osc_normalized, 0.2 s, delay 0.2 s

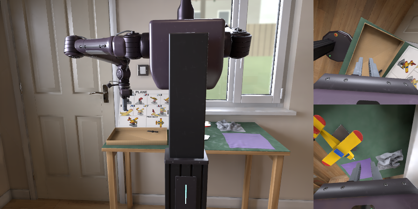R 530 -130 226, -7 -30 -95, 97 -22 -1, 27. L 341 337 214, 0 0 -100, 94 35 0, 16. Base. Camera -910 52 514, 97 7 -21, 7 -100 -1

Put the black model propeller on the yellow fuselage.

[0.002, 0.002, -0.001, 0.000, 0.000, 0.000, 0.50, 0.000, 0.000, 0.000, 0.000, 0.000, 0.000, 0.71, -0.023, 0.304, -0.003]
